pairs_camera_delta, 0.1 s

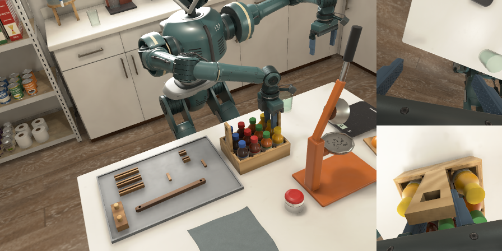R 322 -13 1334, 16 78 61, 36 53 -77, 34. L 584 -341 1482, 15 78 61, -85 41 -32, 110. Base. Camera 1720, -15 -78 -61

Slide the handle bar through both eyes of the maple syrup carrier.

R: position x=-2 y=-6 z=-5 grip=+7 | L: position x=+0 y=+0 z=+0 | base forward=+0 left=+0 turn_left=+0.0
